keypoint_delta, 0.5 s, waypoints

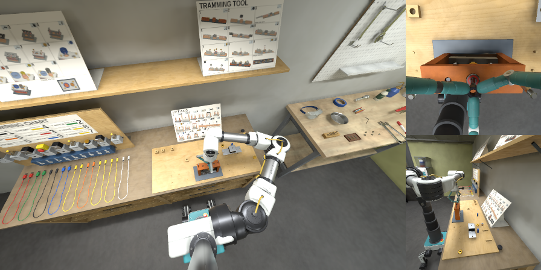R 38 914 336, -1 100 2, 95 1 -32, 11, tips 0 -12 166, 11 6 167, -9 6 167. Base. Camera 1088, 0 84 54, 100 0 0

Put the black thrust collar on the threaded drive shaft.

R500512502510500499489501506t500505498i495496498m504496497 B500500500
